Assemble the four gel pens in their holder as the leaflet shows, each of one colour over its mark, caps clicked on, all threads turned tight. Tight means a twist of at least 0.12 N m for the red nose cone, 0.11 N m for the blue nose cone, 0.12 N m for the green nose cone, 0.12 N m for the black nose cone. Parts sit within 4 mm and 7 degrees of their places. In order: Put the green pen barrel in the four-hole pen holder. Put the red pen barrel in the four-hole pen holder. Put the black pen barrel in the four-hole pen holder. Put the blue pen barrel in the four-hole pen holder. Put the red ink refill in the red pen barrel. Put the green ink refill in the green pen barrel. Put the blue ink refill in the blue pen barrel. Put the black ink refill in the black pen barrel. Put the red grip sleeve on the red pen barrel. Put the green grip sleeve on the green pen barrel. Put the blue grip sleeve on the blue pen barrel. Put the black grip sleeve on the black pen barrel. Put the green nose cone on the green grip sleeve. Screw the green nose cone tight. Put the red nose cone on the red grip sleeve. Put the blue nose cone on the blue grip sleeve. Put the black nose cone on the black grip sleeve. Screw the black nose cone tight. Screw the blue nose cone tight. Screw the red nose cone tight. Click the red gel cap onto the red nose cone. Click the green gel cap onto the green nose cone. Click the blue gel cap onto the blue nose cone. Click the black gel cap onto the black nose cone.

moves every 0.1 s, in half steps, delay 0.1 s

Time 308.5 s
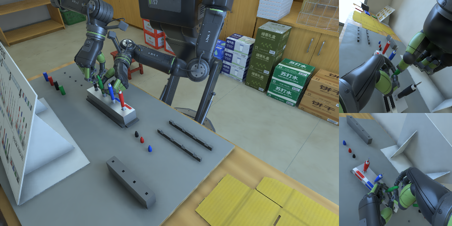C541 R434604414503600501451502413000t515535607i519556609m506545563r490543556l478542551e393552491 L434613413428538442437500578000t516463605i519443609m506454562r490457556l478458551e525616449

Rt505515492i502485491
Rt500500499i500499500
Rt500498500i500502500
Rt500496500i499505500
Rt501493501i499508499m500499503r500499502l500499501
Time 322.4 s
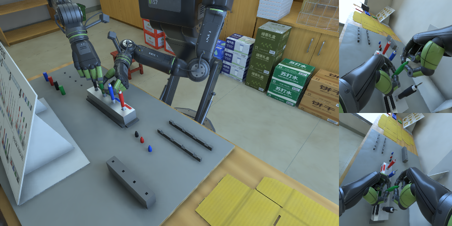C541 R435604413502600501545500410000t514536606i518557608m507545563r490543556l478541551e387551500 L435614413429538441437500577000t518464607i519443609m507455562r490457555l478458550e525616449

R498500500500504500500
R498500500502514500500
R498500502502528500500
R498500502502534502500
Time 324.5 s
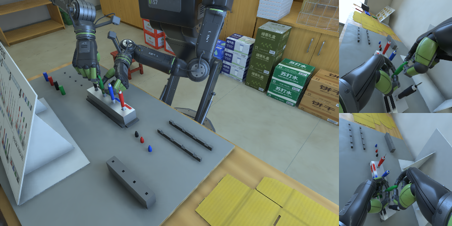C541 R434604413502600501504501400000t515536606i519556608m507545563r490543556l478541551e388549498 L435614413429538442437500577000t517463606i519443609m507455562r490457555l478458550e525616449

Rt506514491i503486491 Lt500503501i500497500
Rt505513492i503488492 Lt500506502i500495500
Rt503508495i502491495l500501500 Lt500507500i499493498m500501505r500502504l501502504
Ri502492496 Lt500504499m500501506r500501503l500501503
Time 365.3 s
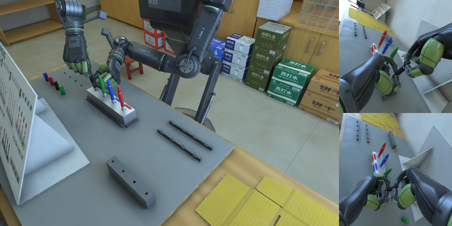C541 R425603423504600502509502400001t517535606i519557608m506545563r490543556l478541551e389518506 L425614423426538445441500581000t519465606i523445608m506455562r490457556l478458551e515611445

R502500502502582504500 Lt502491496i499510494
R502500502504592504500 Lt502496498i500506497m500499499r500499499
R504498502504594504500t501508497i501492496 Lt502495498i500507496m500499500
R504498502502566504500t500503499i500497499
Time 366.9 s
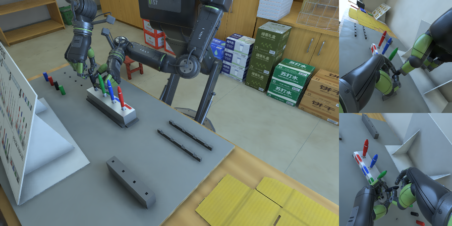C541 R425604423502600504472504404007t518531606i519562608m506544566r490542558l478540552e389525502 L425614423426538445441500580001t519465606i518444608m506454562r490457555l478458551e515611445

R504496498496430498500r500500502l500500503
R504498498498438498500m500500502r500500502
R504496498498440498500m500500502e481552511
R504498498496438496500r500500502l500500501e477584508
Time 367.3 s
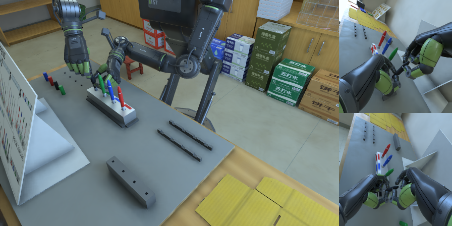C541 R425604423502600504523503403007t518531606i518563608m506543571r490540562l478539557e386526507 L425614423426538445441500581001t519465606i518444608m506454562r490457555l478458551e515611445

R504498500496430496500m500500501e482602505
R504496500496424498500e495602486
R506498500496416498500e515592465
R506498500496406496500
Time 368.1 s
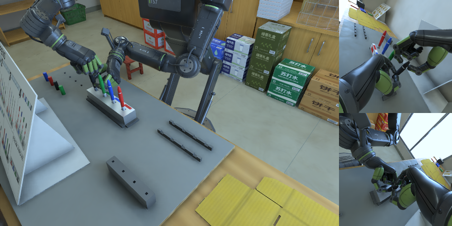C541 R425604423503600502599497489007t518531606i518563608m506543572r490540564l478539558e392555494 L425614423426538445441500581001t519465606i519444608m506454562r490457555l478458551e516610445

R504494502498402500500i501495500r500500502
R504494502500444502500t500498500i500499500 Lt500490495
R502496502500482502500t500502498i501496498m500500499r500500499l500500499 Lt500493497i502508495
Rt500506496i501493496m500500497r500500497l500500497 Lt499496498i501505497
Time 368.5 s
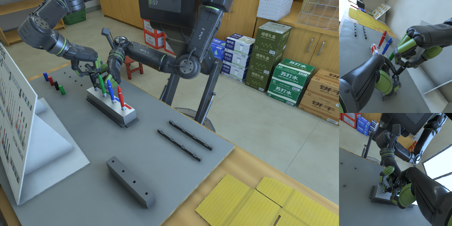C541 R427604423504600503585495552002t518534607i519558608m506543574r490540566l479539560e406553478 L425614423426538445441500581001t519465606i519444608m506454562r490457555l478458551e515611445

R498498502500512504500t500508495i501493495l501500497
R500498500502546504500t500504498i500497498m500500497r500500497
R500498500504580504500t500503499m500500497r500500497l501501497e437504559 Lt500495498i501507496
R498496500502594504500t501504499i501496499m500500497 Lt501496498i501506496
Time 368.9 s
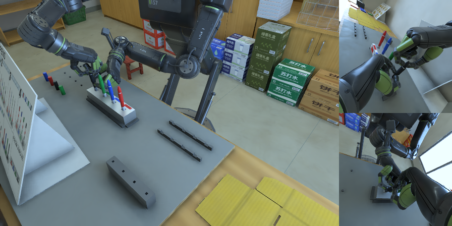C541 R426604423503600503592496539000t517535605i519557607m506543571r490540563l479539557e403554481 L425614423426538445441500581001t518465606i519444608m506454562r490457555l478458551e515611445

R498496502502596504500t501505498i501495498m500500497r500500497l500500498
R500498502502598502500t501506497i501494497m500500497r500500497l500500498e439494582
R502496500502598502500t502507497i501494497m500500497l500500498 Li501506497
R502496500502596504500t502508496i501493496m500500497r499501498l500501498
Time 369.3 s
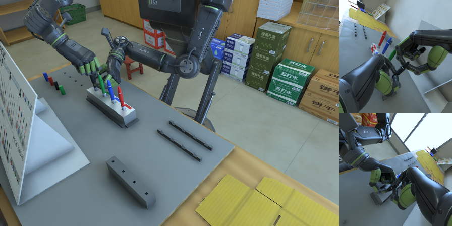C541 R425604423502600503593499462000t517535606i519556607m506543566r491540559l479540553e389554497 L425614423426538445441500581001t518465606i519444608m506454562r490457555l478458551e516611445

R502496500502592504500t502509496m500501498e472458550 Lt500496499
R502496502500584502500l500501499e483442535
R502498502500576502500t502510495i502492496m500501499r500501499l500501499 Lt500495498i501507495m500501500
R502498502502572502500m500501499 Lt501493497i502509494
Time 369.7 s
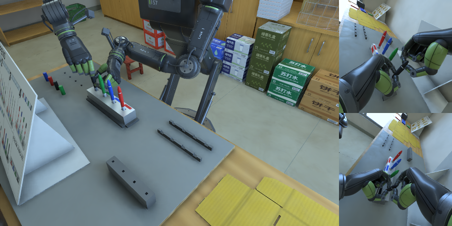C541 R425604423502600503557501418000t517535606i519556607m506544564r490541557l479541552e382545509 L425614423426538445441500580001t518465605i519444608m506454562r490457555l478458551e516611445

R502498502502570504500r500501499l500501499e500496500 Lt501492497i502510494
R504498500502572504500e501534492 Lt501490496i502512493
R504498500502580504500 Lt501490495i502512492
R504498502502590504500
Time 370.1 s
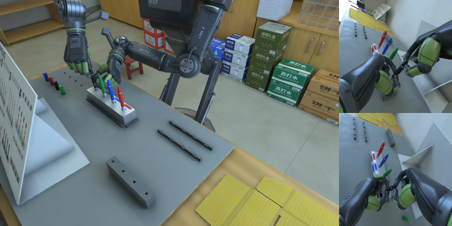C541 R424604423503600504501504400000t516535606i520556608m506545563r490542556l478542551e382543510 L425614423426538445441500580000t518464605i523444608m506455562r490457555l478458551e516610445

R506498500502594506500 Lt501490495i496512491
R508498501502596506500
R506498498502568504500
R504498498502530504500
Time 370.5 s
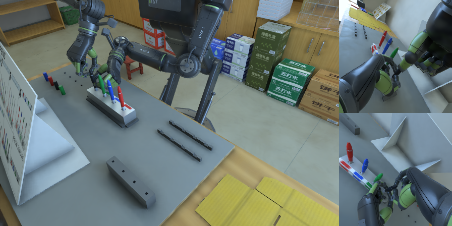C541 R425604423503600503439504421000t516535606i520556608m506545563r490542556l478542551e387545500 L426614422426538445440500580000t519464606i522444608m506455562r490457555l478458551e516610445

hold
Rt504510495r500501500
R504498500500500500500
R502498500
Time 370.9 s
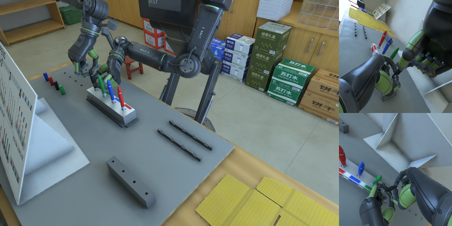C541 R425604423503600503434504425000t516535606i520556608m506545563r490542556l478542551e389545497 L425614422426538445440500580000t518464606i522444608m506455562r490457555l478458551e516610445

hold
hold
Lt502490495
hold
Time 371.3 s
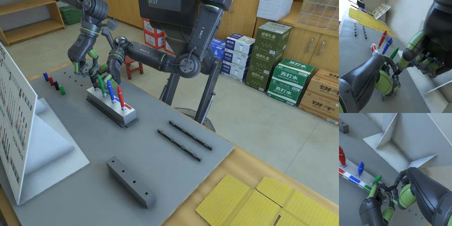C541 R424604424503600503433505425000t517535606i520556608m506545563r490543556l478542551e389545497 L425614422426538445441500580000t518464606i522444608m506455562r490457555l478458551e516610445

Rt502505498i500495498
R506498498t499500500i500499500
Rt500498500i500502500
Rt500495501i500505500
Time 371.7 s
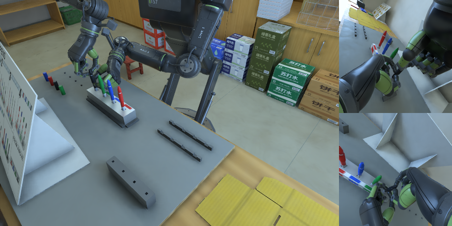C541 R425604423503600503433505425001t515535606i520556608m506545563r490543556l478542551e389545497 L425614422426538445441500580000t519464606i522444607m506455562r490457555l478458551e516610445

Rt501496500
Rt501497500 Lt502489494i499512493
Rt501500500i500503500m500499503r500499502l500499501 Lt502492496i498508496
Rt501501500i499502500m500499507r500499504l501497503 Lt502496498i498505498
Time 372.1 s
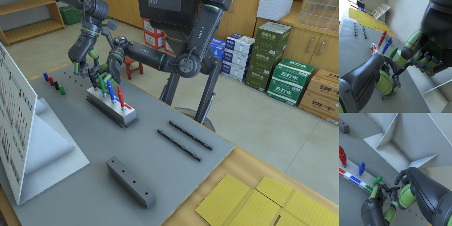C541 R425604423503600503434504425007t516530607i520561608m506545563r490543556l478542551e389545497 L425614423426538445441500581000t519465606i522445607m506455562r490457555l478458551e516610446

R502496500500476500500m500498507l500499504
R502498500498432498500i498500500m500500506r500499506l500499503 Lt501494497
R500498500496406496500m500500505r500499505e463502563 Lt501493496i501507496
R500498502496406496500r500499504l500500502e472492556 Lt501494497i501506496e500498502
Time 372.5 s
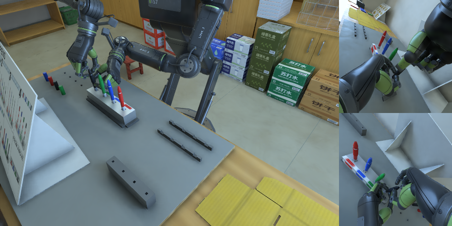C541 R425604423502600504460505408007t517531607i518562608m506543571r490541562l478540555e386546501 L425614423426538445441500581000t519465606i519444608m506455562r490457555l478458551e516610445

R500496500496412496500l501500502 Lt501495498i501505497
R502498500496418496500e488496525 Lt501494497i501506496e500504500
R504496498496422496500l500500502 Lt501493497i501507496
R504496498496424496500l500500502 Lt502492496i502509495
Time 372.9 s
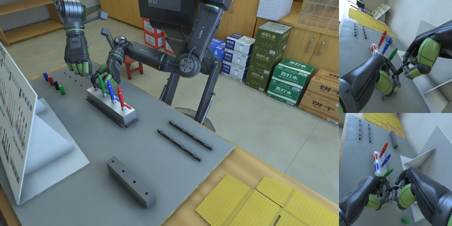C541 R425604423502600504515503401007t517531607i518563608m506543574r490540565l479540557e382544510 L425614423426538445441500581001t519465606i518444608m506455562r490457555l478458551e516610446

R504496498496424496500 Lt502490495i502510494
R504498498496422498500e512554479 Lt501494497i501506496
R506498498496418498500e523568462 Lt501496498i501505497
R506500502496408496500 Lt501494497i501507496
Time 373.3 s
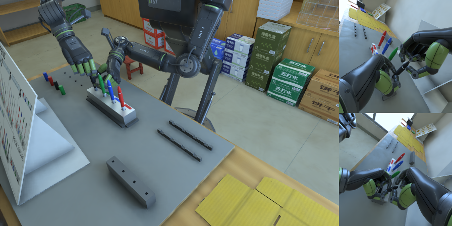C541 R425604422502600503566501425007t517531607i518563608m506543574r490540565l478540559e383551508 L425614423426538445441500580000t519465606i518444608m506455562r490457555l478458551e516610446

R506498502496398496500 Lt501493496i502508495
R506498500496392498500r500500501 Lt501496498i501505497
R506498500496390498500t501505500i501495500m500500501l501499501
R504498502498390498500e584480404
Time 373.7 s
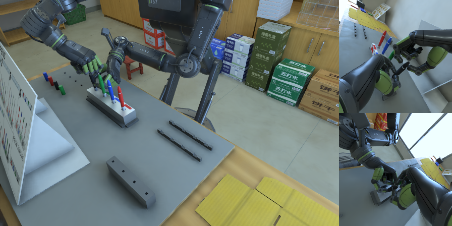C541 R426604423503600502600497497006t517531607i518562608m506543574r490540565l478540559e392558494 L425614423426538445441500581000t519465606i519444608m506455562r490457555l478458551e516610446

R504496504498400498500t500504500i501494500
R504494502498438500500t500497500
Rt500501498i500496498m500500499r500500499l500500499
Rt500506496i501494496m500500497r500500497l500500498
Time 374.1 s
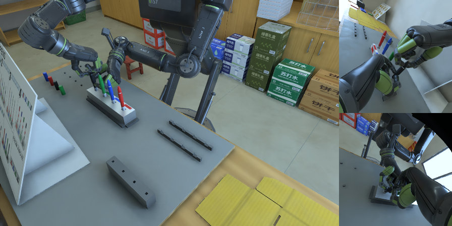C541 R427604423505600503586494551002t518534607i519558609m506543574r490540566l479539560e406556479 L425614423426538445441500580001t519465606i519444608m506455562r490457555l478458551e516610446

R498498502500510504500t501509495i502493494l501500497
R500498500502544504500m500500497r500500497
R500498500504578504500t501507497i501492496m500500497r500500497l501501497e439510559 Lt500495497i501506497
R498498502504594504500t501506498i500493497m500500497r500500497 Lt500495498i501505498
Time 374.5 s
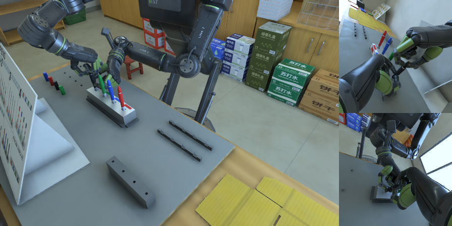C541 R426604423503600503591496540000t518535605i520557607m506543571r490540563l479539557e404556481 L425614423426538445441500581001t519465606i519444608m506455562r490457555l478458551e516610446

R498496502502596504500t501507497i501492496m500500497r500500497l500500498 Li501505497
R500496502502598502500t501508496m500500497r500500497l500500498
R500498500502598502500i502491495m500500497l500500498e448492580 Lt501496498
R500498500502596504500t502509496m500500497r500501498l500501498
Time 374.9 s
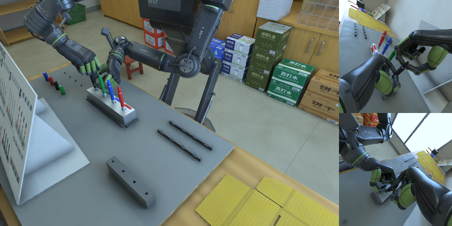C541 R425604423502600503593499464000t517535606i519556608m507543567r491540559l479539553e390558497 L425614423426538445441500581001t518465606i518444608m506455562r490457555l478458551e516610446

R500496502502592504500m500500497
R502498502500588502500 L502498500
R502498502500582502500m500501499r499501499l500501499
R504498502502580502500e495492510
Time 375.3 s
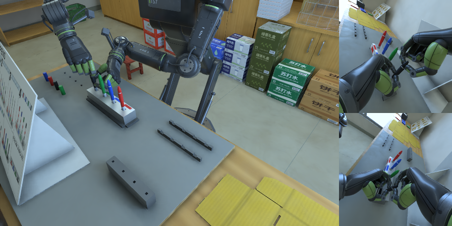C541 R425604423502600503551501414000t517535606i520556608m507543564r491541557l479540552e382553509 L425614423426538445441500580001t518465605i518443608m506455562r490457555l478458551e516610446

R504498500504582502500e504526496
R504498500504586504500m500501499r500501499l500501499 Lt501495498i502508496
R502498502504592504500 Lt501493498i502509495
R504498502502596504500 Lt501492497i502510494
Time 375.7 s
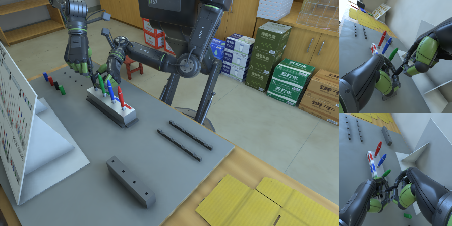C541 R425604423503600503492504400001t517535606i520556608m507545563r490542556l478542551e382555510 L425614422426538445441500580000t518464605i519443608m506455562r490457555l478458551e516610446

R504498502504598504500 Lt501491496i502512492
R504498502504582504500t502506497i500494497 Lt501490495i502513491
R504498500502546504500t500501500i500499500
Rt500498500i500502500 Li503513492
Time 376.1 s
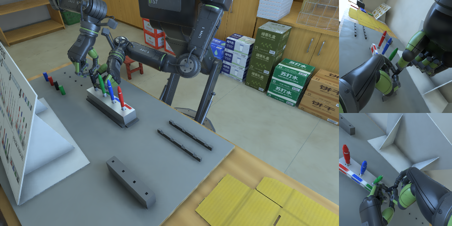C541 R425604423503600502436504424001t517535606i519556608m507545562r490542556l478542551e388557499 L425614422426538445441500580000t518464605i518443608m506455562r490457555l478458551e516610446

Rt500496501i500504500
R502498502t500496501i500504499
R502498502502500500500t500497500i500503500
Lt501493496i502510493
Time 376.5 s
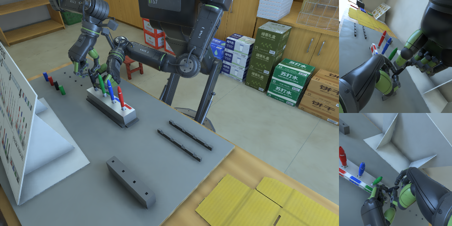C541 R425604423503600503434504425007t516531607i519560608m507545562r490542556l478542551e389557498 L425614423426538445441500581000t518464606i518443608m506455562r490457555l478458551e516610446

Rt501501499i499502500m500499505r500500503l500498504 Lt500497498i501507496
R504498500500482500500m500498507r500499504l500499503 Li501506496
R504498498498442498500t501501500m500499508r500498507l501498505
R502498500498408496500m500500506l500499502
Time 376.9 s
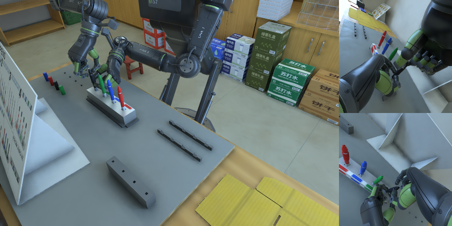C541 R425604423502600503442504419007t517531606i519563608m507543568r490541559l478541554e389557498 L425614423426538445441500581001t518465606i519444608m506455562r490457555l478458551e516610446

R500498502496400496500r500499504l500500502e467490562
R500498500496402496500l500500502e476484546
R502496498496410496500 Lt500495498i501506496
R502496496494416496500 Lt500496499i501506497
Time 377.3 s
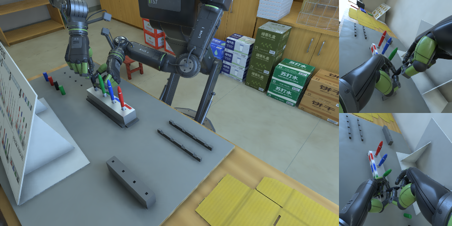C541 R425604423502600504509504401007t518531606i518563608m507544573r490540564l478540557e383555509 L425614423426538445441500580001t518465606i519444608m506455562r490457555l478458551e516610446

R502496498494418496500l501500501
R502496500496416496500
R506496498498414496500t500501500 Li501506496
R506498498496408496500 Lt501496498
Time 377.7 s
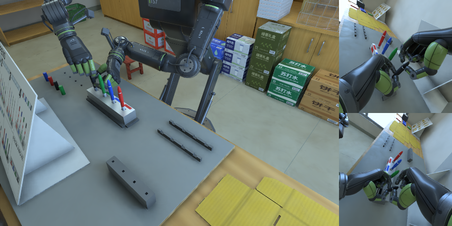C541 R425604423502600503565501424007t518531606i518563608m507544573r490540564l479540558e383557509 L425614423426538445441500580001t518465606i518444608m506455562r490457555l478458551e516610446

R506500500496398496500 Lt501494497i502507495
R504498502496390496500 Li502508495
R506498502496388498500t500502500i500498500m500500502r500500502l500499502 Lt500496498i501506497
R506498502496388498500t500505500i500495500
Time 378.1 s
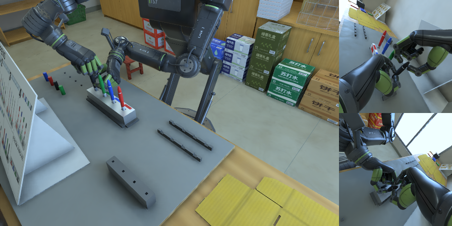C541 R425604423503600502599497489007t518532606i518563608m507544573r490540565l479540558e391560496 L425614423426538445441500581001t518465606i519444608m506455562r490457555l478458551e516610446

R504498502498390498500t500503500i500495500e587470409
R504496502498422500500t500498500i500495500
R502496502500466502500t500498500i500499500
Rt500502498i501497498m500500499r500501499l500500499
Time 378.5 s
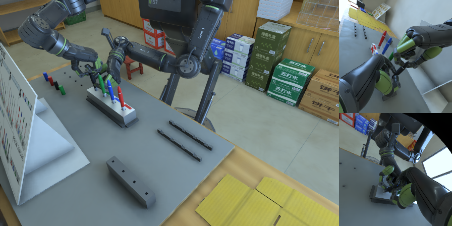C541 R426604423504600502587495549002t518534607i518558608m507544574r490540566l479539560e406556479 L425614423426538445441500581001t518465606i519444608m506455562r490457555l478458551e516611446

R498498504t500506497i501495496m500500497r500500497l501500497 Li501505497
R500498502502528502500t500506497i501494497
R502498500502566504500t500502499i500497499m500500497r500500497l501501497
R498498502502590504500t501504499i501496499m500500497r500500497l501500497
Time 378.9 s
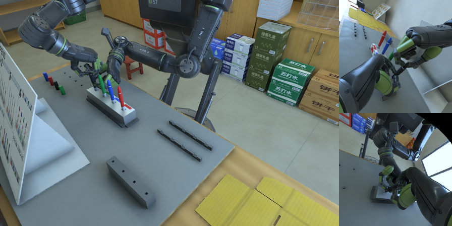C541 R426604423503600503592496540000t517535605i519556607m507544572r490540564l479539557e405557480 L425614423426538445441500581001t518465606i519444608m506455562r490457555l478458551e515610446

R498496502502598502500t502505498i501495498m500500497r500500497e429514581
R500496502502598502500t502506497i501494497m500500497r500500497l500500498
R502498502502598502500t502507496m500500497r500500497l500500498
R502498500502598502500t501509496i501493496m500500497l500500498
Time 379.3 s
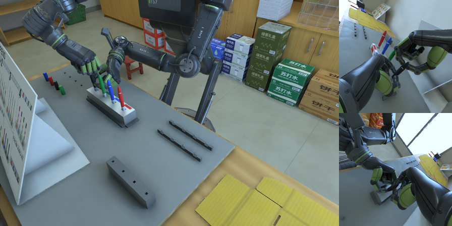C541 R425604423502600503596499471000t517535606i519556607m507544568r491540560l479539554e391560495 L425614423426538445441500581001t517465606i519444608m506455562r490457555l478458551e516610446

R502498500502598502500m500500497r500501498l500501498 Lt501495498i501506496
R502498502502594502500t502510496i502492496m500500497e472476548 Lt501496499i501506497
R502498502502588502500m500501498r499501498
R504498502502586504500e492504519 Lt501494498i502508496
